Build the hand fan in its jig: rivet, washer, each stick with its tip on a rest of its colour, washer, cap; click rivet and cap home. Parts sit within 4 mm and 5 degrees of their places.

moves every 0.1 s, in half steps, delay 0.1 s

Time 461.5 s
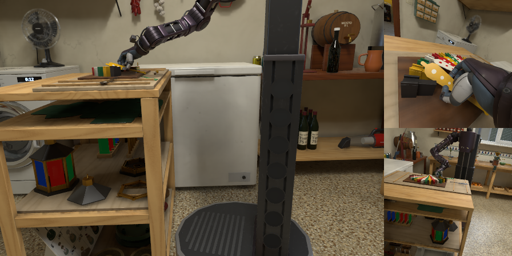C516 R426517548456589488434477572006t515524591i515550591m505536558r492534552l482533547e508464581

R502498498i500499500r500500501l500500501
R502494498e496492504
R500490498m500500501
R500484498m500500501l500500501
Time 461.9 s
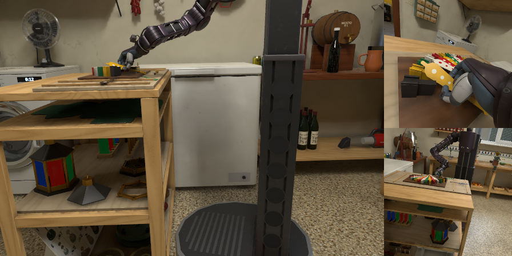C516 R426516548456589488434477572005t515525591i515550592m505536559r492534553l482533548e507463581

R500478498i500498500r500500501
R502472500m500500501
R500468500
R500468498t500501500i500503500
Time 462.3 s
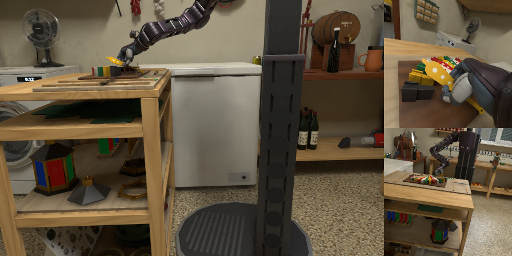C516 R426511548456589488434477572004t515525590i515548592m505536560r492534554l482533548e508462583

R500474496i500505500
Rm500500501
Rt500499500i499503500m500500502r500500502l500500501
Rt500499500
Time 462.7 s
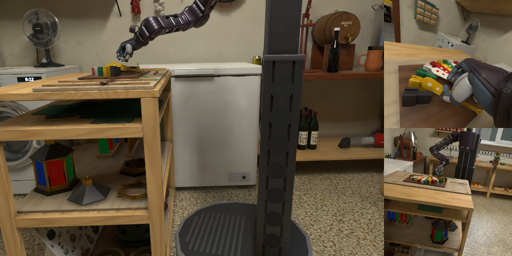C516 R426508548456589488434477572006t515526591i515553592m505536561r492534554l482533549e507461584

hold
Rl501500501
hold
Rt499495500i499504500
R502502500500500496500
R504504502497498490500
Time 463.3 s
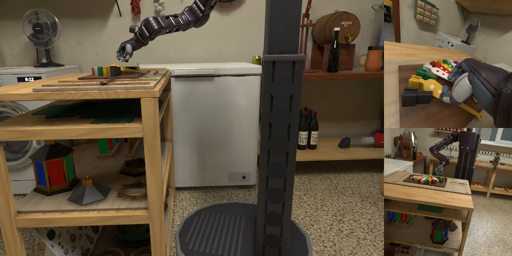C516 R426509548457590488434478572013t514521590i514557592m505536562r492534556l483533550e507461584

R508504506497498480500t500499500
R510506507496498472500
R512504507494496468500
R510504505494496470500
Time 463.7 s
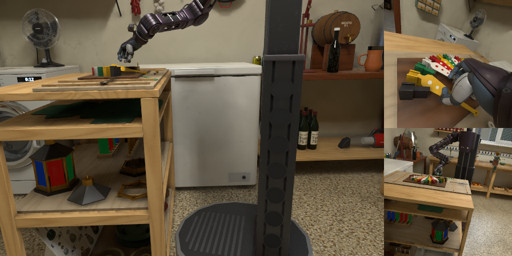C516 R428510550474595484430493571014t514521590i514558592m505536562r492534556l483533550e506458585

R508502504497498478500
R506504502499498486500
R504502500500500492500
hold
